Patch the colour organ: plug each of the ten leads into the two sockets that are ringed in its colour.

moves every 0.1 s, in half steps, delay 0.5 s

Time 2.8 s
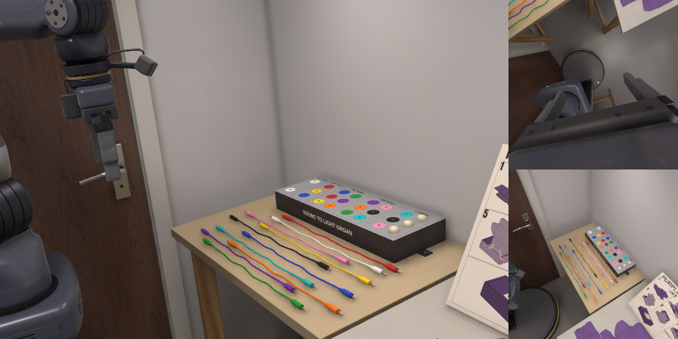C518 R438557448499600500540500409110e363489483

hold
B504497500
B513490500
B526481500
B537472500
B542468500
B543467501
B539471501
B531476500
B520485500
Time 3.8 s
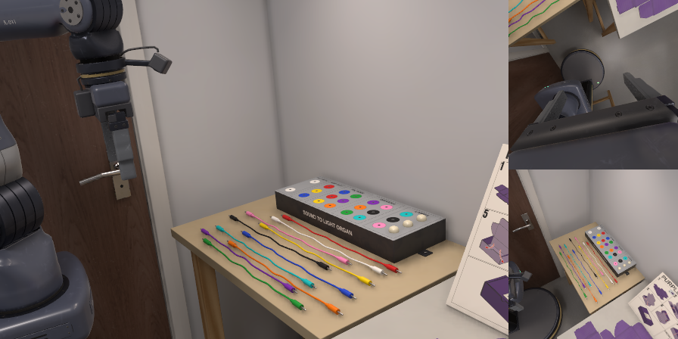C518 R447557446500600500540500409110e370489482

B508494500
hold
hold
hold
hold
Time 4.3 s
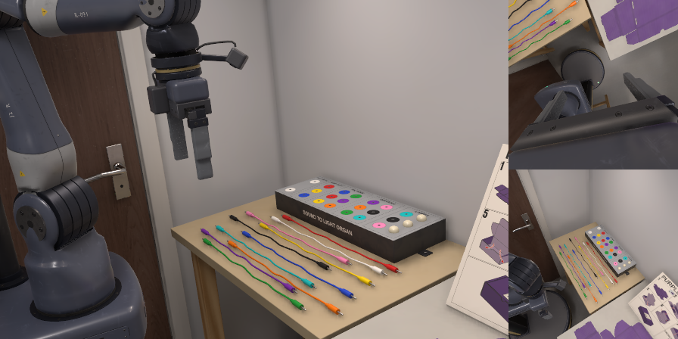C518 R473557439499600500540501409110e396489475

R510518516500498500460
R517538532497496500460
R525550542492488504460
R527554546486476504460
R529558547479466506460
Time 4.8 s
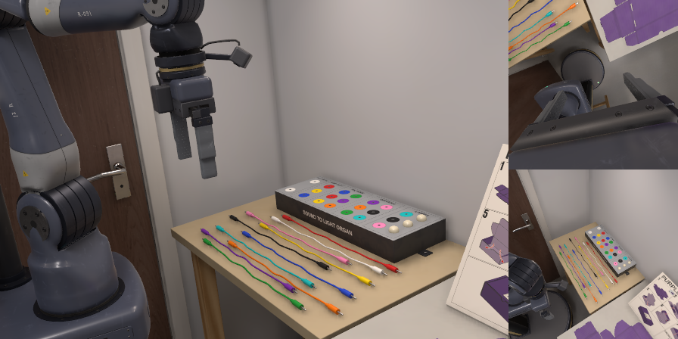C518 R473557439499600500540500409110e398489475

R529558547475458508460
R530558548474454507460
R530558548474454507460
R529558547472456508464
R529558547472456508500
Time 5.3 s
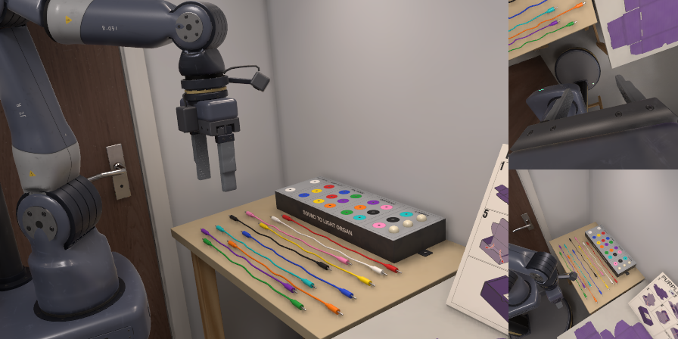C518 R479569449497600492552494415078e401488472

R529558547474456507500
R529558547474454507500
R529558547472454508500
R529558547472454508500
R529558547475456508500
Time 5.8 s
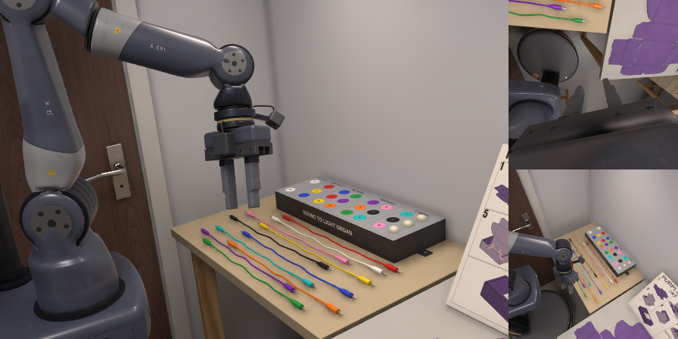C518 R487585462499593464583482448033e414488472

R530560548475454508500
R529560547472454508500
R529558544472456508500
R529562547472454508500
R527562546475456508500
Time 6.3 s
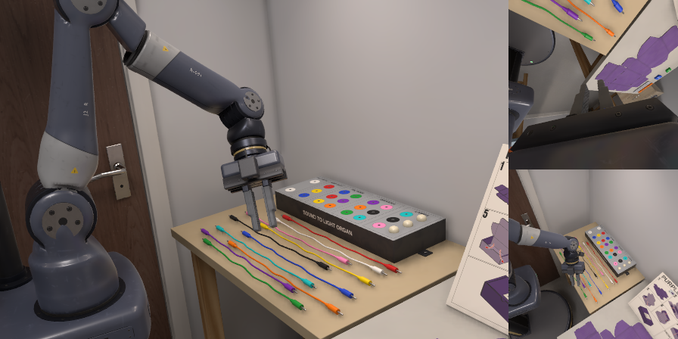C518 R495601475512581443598481493019e432493482

R524560543481466505500
R522558539486476504500
R517552530493486502500
R512540517
R505520507500498500500
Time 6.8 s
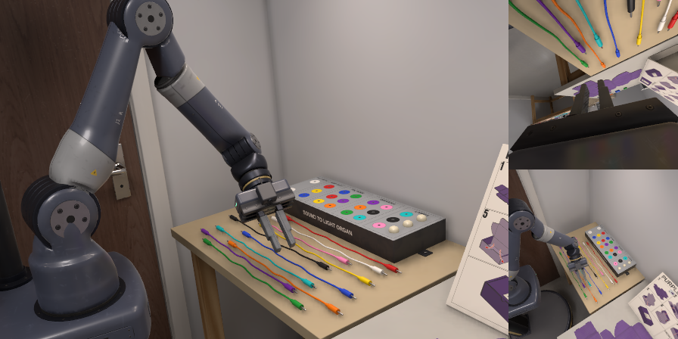C518 R504617488533567433592494539019e449504500

hold
hold
hold
hold
hold
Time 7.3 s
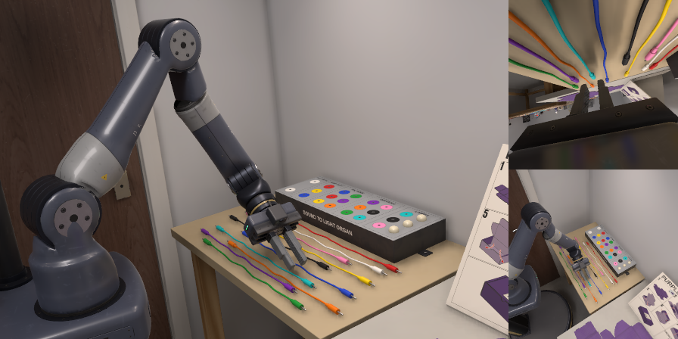C518 R509631496542561433585500553019e458517514

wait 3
R510506475500500500497
R520516457
R518522463
R508522484
R502518494
R500514497
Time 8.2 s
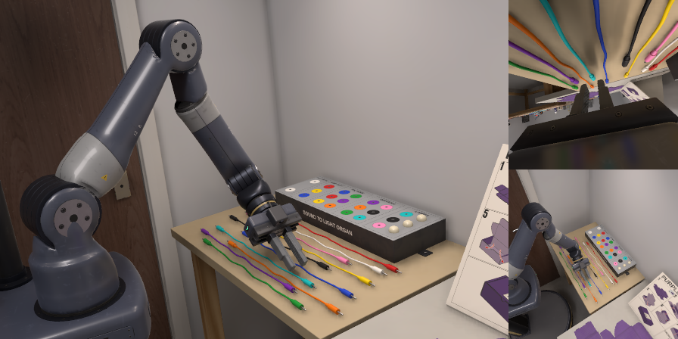C518 R509631496542561433585500553019e458518514

hold
hold
R500502500501500498484
hold
R500502500
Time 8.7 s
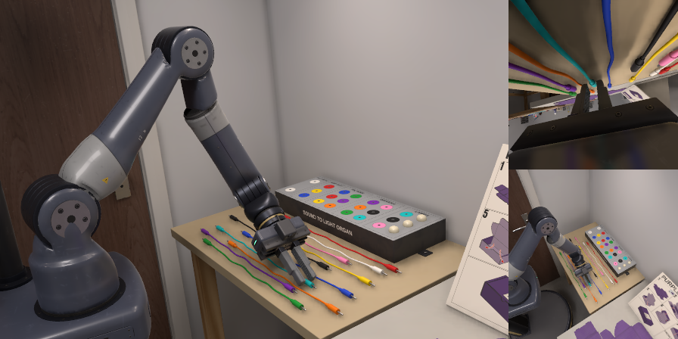C518 R512637490542561433585500553016e464521512

hold
hold
hold
R509480505503500500500
R518458512506502499500
R527450517514508499500
